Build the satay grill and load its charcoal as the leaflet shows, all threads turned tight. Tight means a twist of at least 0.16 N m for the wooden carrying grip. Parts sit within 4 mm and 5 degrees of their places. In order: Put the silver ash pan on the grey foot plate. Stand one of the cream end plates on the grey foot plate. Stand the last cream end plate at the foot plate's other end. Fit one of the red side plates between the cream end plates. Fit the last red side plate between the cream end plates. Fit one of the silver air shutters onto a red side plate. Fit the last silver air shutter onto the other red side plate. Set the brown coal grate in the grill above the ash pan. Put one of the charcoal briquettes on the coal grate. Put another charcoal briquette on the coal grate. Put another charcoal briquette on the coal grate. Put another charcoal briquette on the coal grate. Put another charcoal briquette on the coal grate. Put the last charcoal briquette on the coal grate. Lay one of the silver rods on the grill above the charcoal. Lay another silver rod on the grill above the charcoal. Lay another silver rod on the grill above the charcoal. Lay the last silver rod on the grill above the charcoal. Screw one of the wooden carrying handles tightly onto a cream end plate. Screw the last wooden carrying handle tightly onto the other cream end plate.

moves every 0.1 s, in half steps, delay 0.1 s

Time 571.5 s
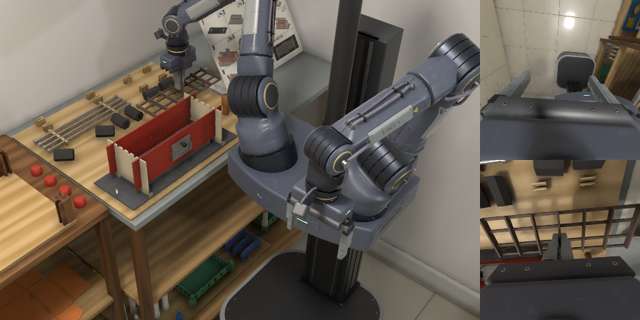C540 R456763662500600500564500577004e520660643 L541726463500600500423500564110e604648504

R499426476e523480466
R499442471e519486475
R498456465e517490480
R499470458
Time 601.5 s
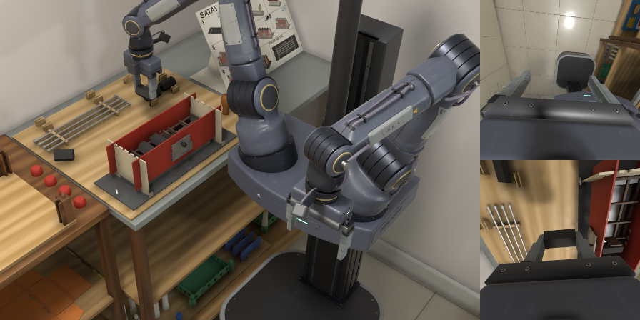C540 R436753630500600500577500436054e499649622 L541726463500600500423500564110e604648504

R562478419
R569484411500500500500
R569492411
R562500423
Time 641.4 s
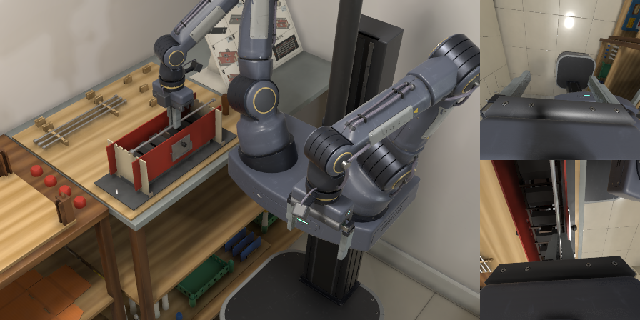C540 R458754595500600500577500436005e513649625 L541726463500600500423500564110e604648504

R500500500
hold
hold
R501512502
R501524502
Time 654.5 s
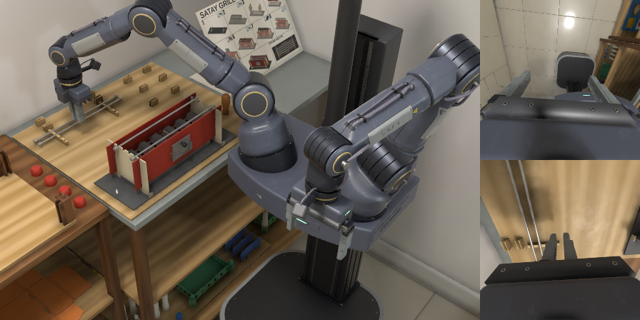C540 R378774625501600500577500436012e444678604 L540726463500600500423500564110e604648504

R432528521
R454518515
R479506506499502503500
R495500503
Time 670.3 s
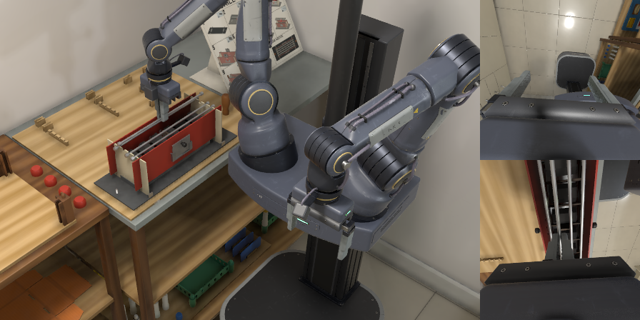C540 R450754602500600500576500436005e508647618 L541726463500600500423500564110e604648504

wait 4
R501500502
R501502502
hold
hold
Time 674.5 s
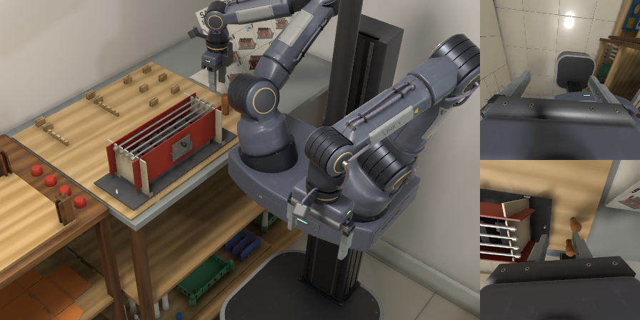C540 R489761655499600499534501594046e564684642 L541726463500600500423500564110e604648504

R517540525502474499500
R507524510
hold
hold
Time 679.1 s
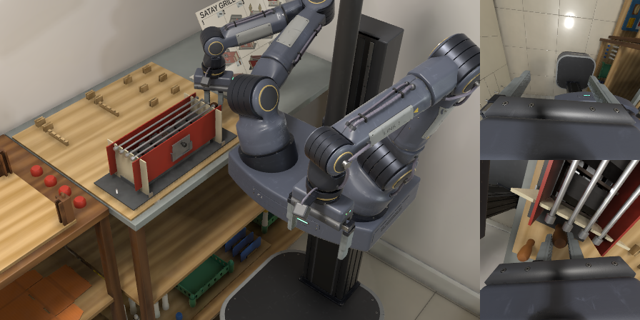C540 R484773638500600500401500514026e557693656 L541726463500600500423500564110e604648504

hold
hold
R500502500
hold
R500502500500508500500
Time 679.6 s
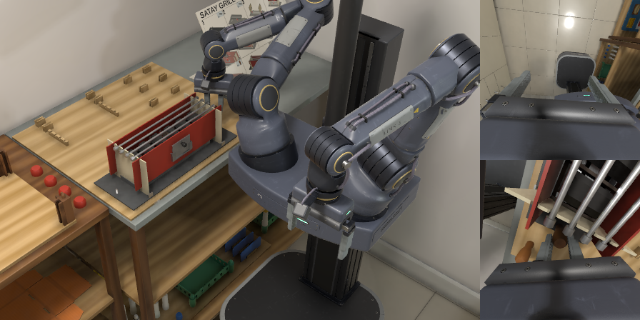C540 R484774638500600500401500514026e557694656 L541726463500600500423500564110e604648504

R500502500500544500500
R500502500500584500500e492472488
R500502500500604500500
R500502500500610500500
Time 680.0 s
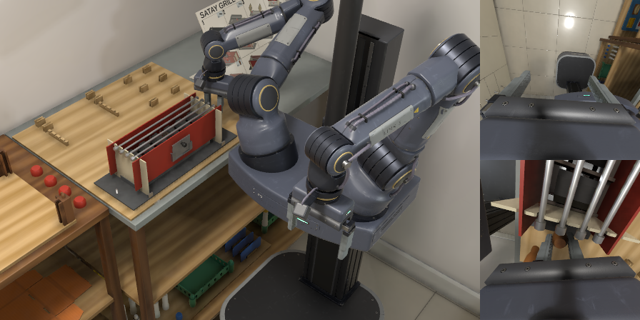C540 R484774638500600500414500551026e555688654 L541726463500600500423500564110e604648504

R500502500500612500500e484456481
R500502500500610500500
R500502500500612500500
R500502500500610500500e478456475
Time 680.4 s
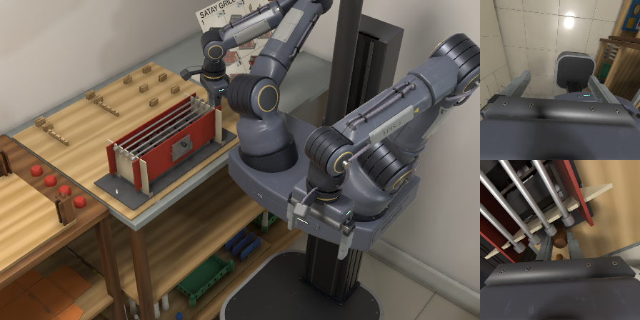C540 R484774638500600500476500597026e552678649 L541726463500600500423500564110e604648504

R500502500500612500500
R500502500500612500500
R498502501500612500500e467452470
R498502501500612500500
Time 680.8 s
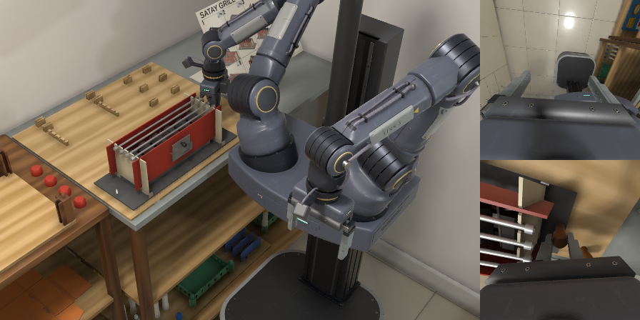C540 R484774638500600500551500586026e546669643 L541726463500600500423500564110e604648504

R500502500500612500500
R500502500500612500500e454452463
R500502500500612500500
R500502500500612500500
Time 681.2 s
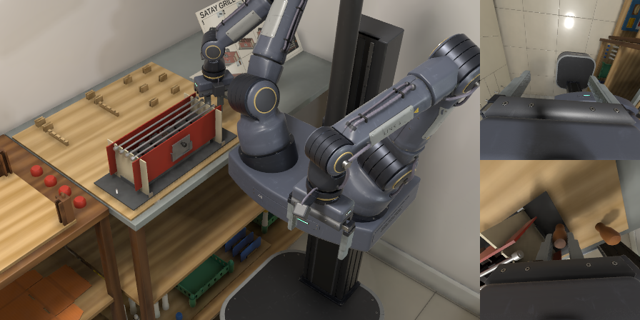C540 R484774638500600500597500524026e538659636 L541726463500600500423500564110e604648504

R498502501500612500500e442460458
R498502501500610500500
R500502500500612500500
R498502501500610500500e440472461
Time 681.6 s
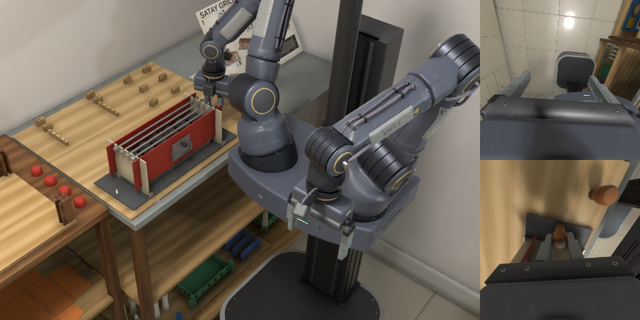C540 R484774638500600500585500448026e526651626 L541726463500600500423500564110e604648504

R498502501500614500500
R500502500500614500500
R500502500499610498500e445486467
R500502500499610498500
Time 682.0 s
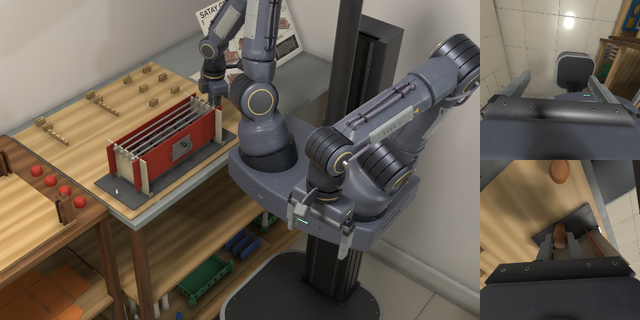C540 R484774638499600500523500403026e516647619 L541726463500600500423500564110e604648504

R498502501499612498500e433490460
R498502501499610498500e424492456
R498502501499612498500e429496462
R498502501499604498500e444498475
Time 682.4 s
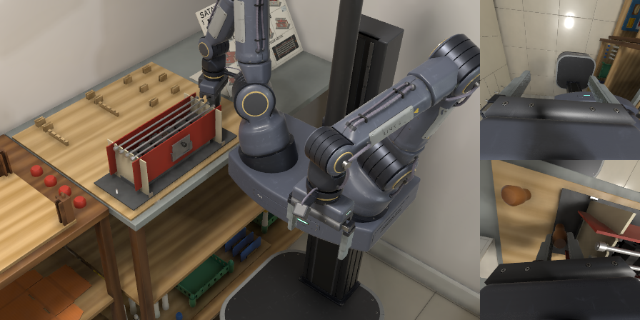C540 R484774638500600500446499416026e503645611 L541726463500600500423500564110e604648504

R498502501500566500500
R498502501500528500500
hold
hold
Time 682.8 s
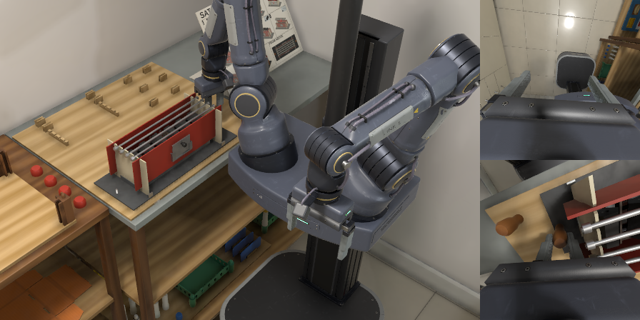C540 R484774638500600500418500443026e500645609 L541726463500600500423500564110e604648504

R498504501500500500510
R498504501500500500506
hold
R500502500
R502498499500492500500
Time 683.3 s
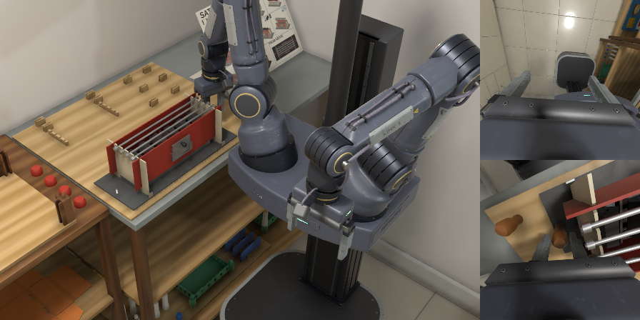C540 R484775638500600500418500443036e499645609 L541726463500600500423500564110e604648504

R503498501500454500500
R501500502500412500500
R500500500500388500500
R500500500500386500500
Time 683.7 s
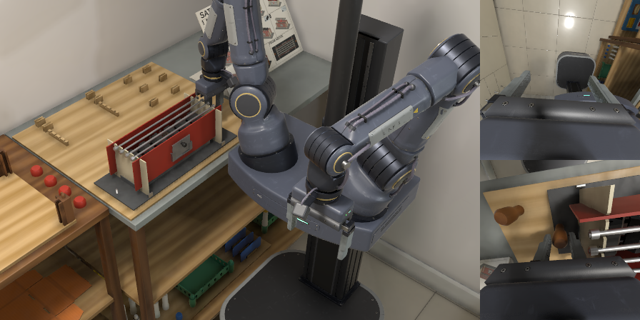C540 R484775638500600500448500414032e501645610 L541726463500600500423500564110e604648504

R500500500500384500500
R501498502500386500500
R503498501500386500500
R502500499500386500500
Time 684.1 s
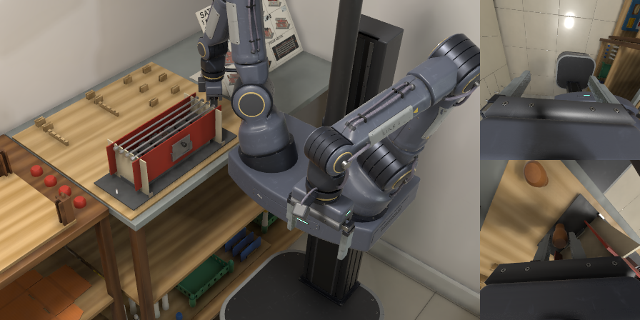C540 R484775638500600500528500404032e504645612 L541726463500600500423500564110e604648504

R500500500500384500500e531504520
R500500500500386500500
R501500502498384501500
R503500501498384501500
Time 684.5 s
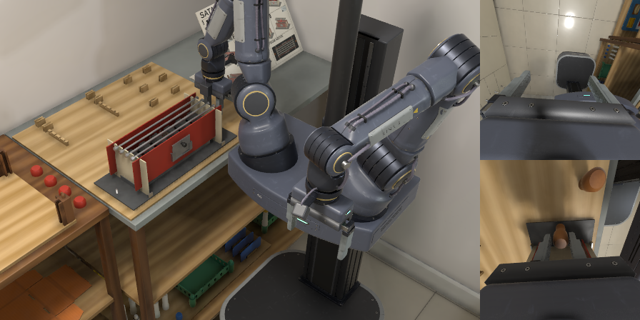C540 R484775638500600500594500466032e511646616 L541726463500600500423500564110e604648504

R500498500500384500500
R500498500500386500500e552514536
R500500500500386500500
R501500502500386500500
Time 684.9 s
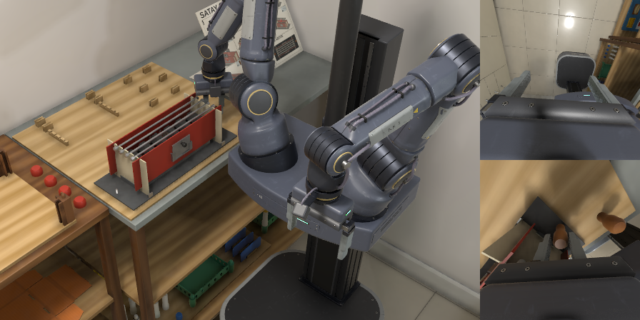C540 R484775638500600500592500538032e522649624 L541726463500600500423500564110e604648504

R502500499500388500500e559530541
R502500499500384500500
R500500500500384500500
R500498500500386500500
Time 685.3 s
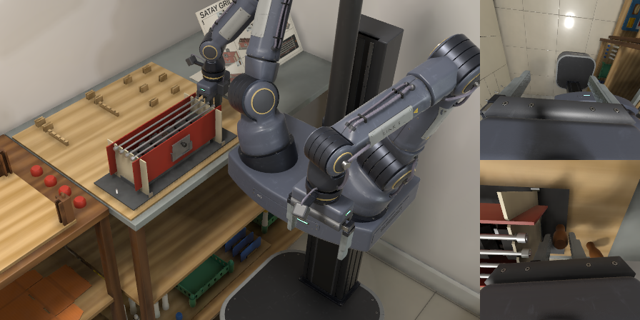C540 R484775638500600500535500594032e534656633 L541726463500600500423500564110e604648504

R500498500500386500500e555548546
R500500500500386500500
R501500502500386500500
R500500500500384500500
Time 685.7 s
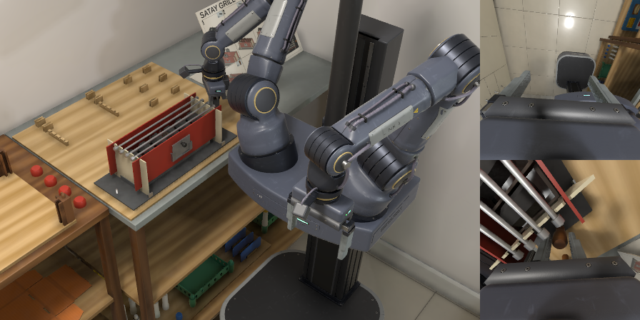C540 R484775638500600500454500589032e544666642 L541726463500600500423500564110e604648504

R500500500500386500500e535554538
R502500499500386500500
R502500499500386500500
R500500500500386500500
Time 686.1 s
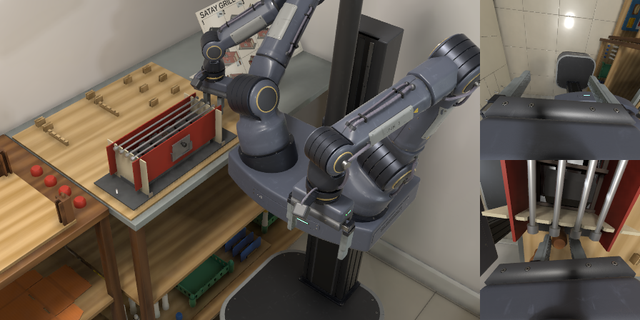C540 R484775638500600500403500526032e551677649 L541726463500600500423500564110e604648504

R500500500500386500500e523550527
R500498500498386501500
R500498500498386501500
R500500500500386500500
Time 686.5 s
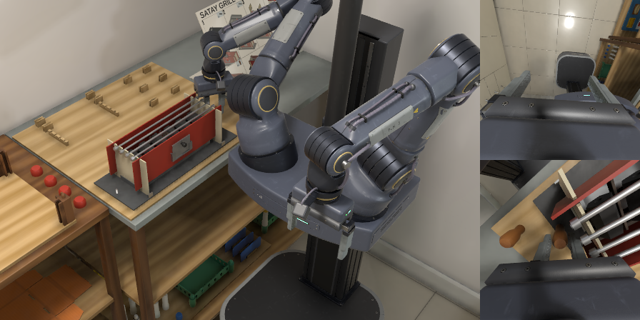C540 R484775639500600500416500446032e555687654 L541726463500600500423500564110e604648504

R500500500501386502500e512546519
R500500500501392502500
R500500500500430500500
hold
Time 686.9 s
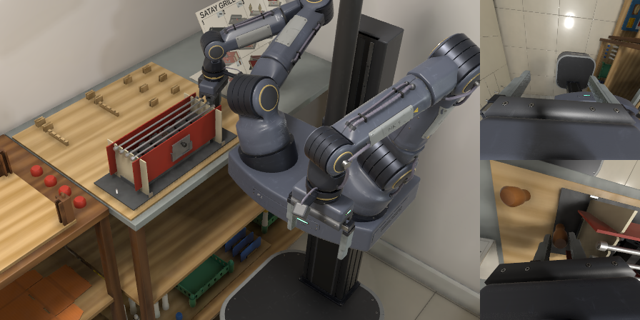C540 R484775639500600500478500403032e557695657 L541726463500600500423500564110e604648504

hold
R499498498500500500467
hold
R500500500
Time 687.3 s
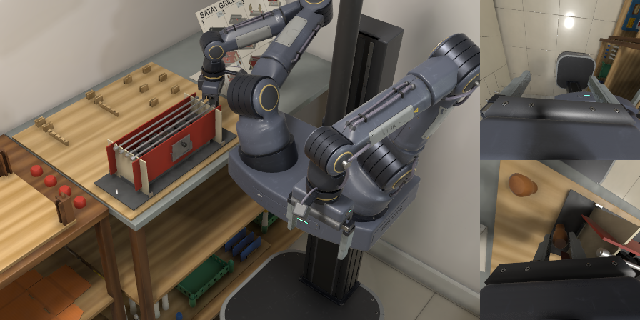C540 R484775638500600500483500401032e556695657 L541726463500600500423500564110e604648504

hold
hold
hold
R500500500500508500500
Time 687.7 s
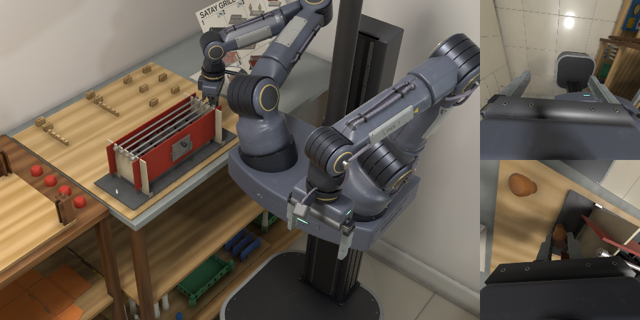C540 R484775638500600500483500402026e556695657 L541726463500600500423500564110e604648504

R500500500500546500500e499488494
R500500500500588500500
R500500500500612500500e492460484
R500500500500616500500
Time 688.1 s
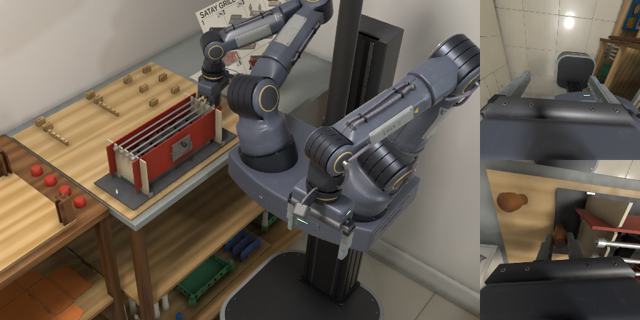C540 R484775638500600500436500423026e555690655 L541726463500600500423500564110e604648504

R500500500500618500500
R500500500500614500500e484456477
R500500500500616500500
R500500500500616500500e478454475
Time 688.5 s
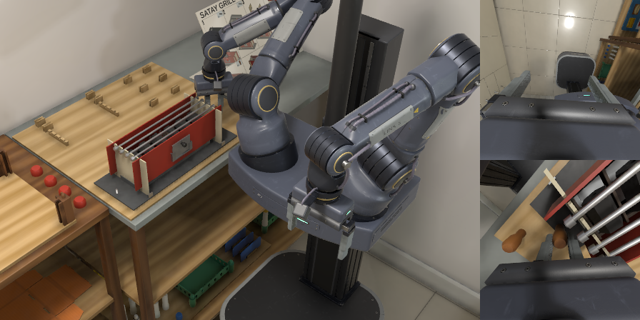C540 R484775638500600500400500497026e552680650 L541726463500600500423500564110e604648504

R500500500499614498500
R500500500499616498500e470452473
R500500500500616500500
R500500500499616498500
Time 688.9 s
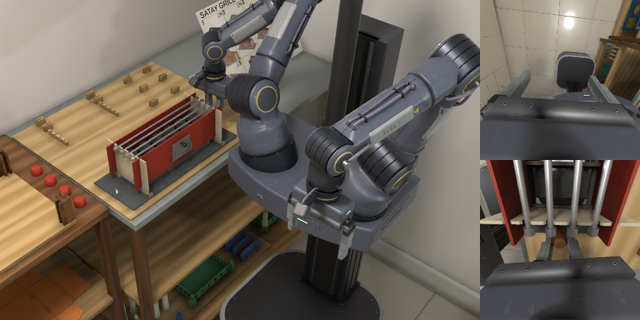C540 R484775638499600500430500571026e547669644 L541726463500600500423500564110e604648504

R497500499499618498500e458450466
R498500501499616498500
R498500501499614498500
R498500501499616498500e443454459
